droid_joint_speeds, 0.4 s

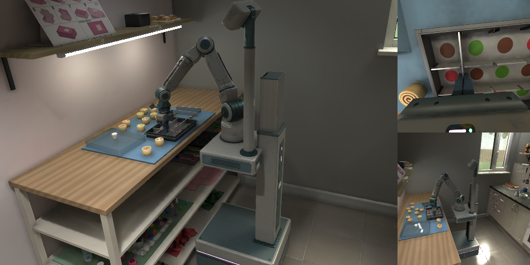R joints -147 -32 -119 126 -41 45 54, 434 115 31, 0 0 -100, 1 -100 0, 2. Torso joints 488. Base. Camera -559 1552 781, 44 -80 -40, -89 -46 -6

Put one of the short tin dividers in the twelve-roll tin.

[0.01, 0.00, 0.00, 0.00, 0.00, 0.00, 0.00, 0.85, 0.000, 0.000, 0.000, 0.000]
